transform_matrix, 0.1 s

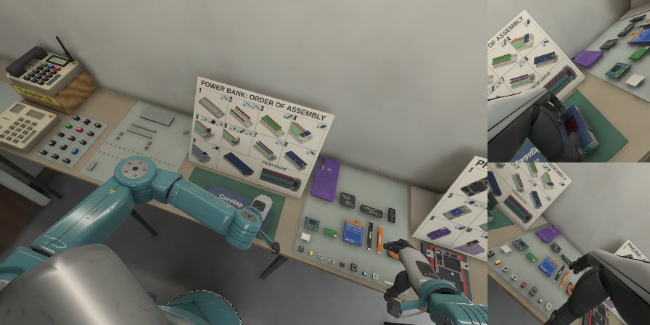R 400 -430 1007, 0 0 -100, 100 0 0, 96, tips 15 -12 123, 21 106 124, 4 106 125. L 464 -101 885, 4 -7 -100, -100 5 -4, 22, tips 16 -21 107, 17 -72 108, 6 -43 72. Base. Camera 202 -95 1620, 50 13 -86, 33 -94 5
right matrix: 0.000 1.000 0.002 0.400 1.000 0.000 -0.001 -0.430 -0.001 0.002 -1.000 1.007; gripper: 0.096; thumb: 0.015 -0.012 0.123; index: 0.021 0.106 0.124; middle: 0.004 0.106 0.125
left matrix: -0.056 -0.998 0.035 0.464 -0.996 0.054 -0.069 -0.101 0.067 -0.039 -0.997 0.885; gripper: 0.022; thumb: 0.016 -0.021 0.107; index: 0.017 -0.072 0.108; middle: 0.006 -0.043 0.072
base: 0.000 0.000 0.000

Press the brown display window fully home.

left index: 0.017 -0.073 0.108; middle: 0.006 -0.043 0.074
